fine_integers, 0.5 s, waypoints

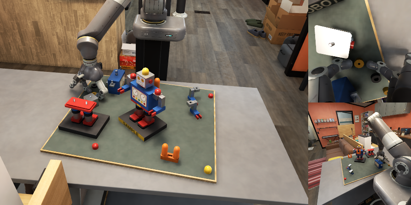R 498 -261 17, 0 0 -100, -55 -84 0, 36, tips 0 -31 158, 30 125 157, 0 28 160, -30 125 157. Base. Camera 1499 43 752, -80 -1 -60, -4 100 5
49815,-26130,1723,30076,-8976,-61,3645,0,-3127,15757,3034,12469,15693,0,2848,15972,-3034,12479,15687,0,0,0

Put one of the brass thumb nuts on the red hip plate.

49827,-26111,1406,30089,-8974,137,2847,0,-2620,15844,3034,12451,15733,0,2449,16052,-3034,12535,15683,-6,1,5
